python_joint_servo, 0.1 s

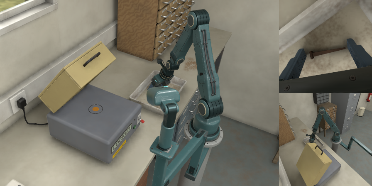R joints 37 28 136 -6 -9 -14, 344 -218 20, 41 -17 -90, -38 -92 0, 82. Camera -130 997 999, 33 -71 -62, -88 -47 6
arm.servo_j([0.641, 0.484, 2.370, -0.112, -0.154, -0.239])
arm.gripper.move(0.082)

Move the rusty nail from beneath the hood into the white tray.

arm.servo_j([0.650, 0.410, 2.369, -0.122, -0.077, -0.255])
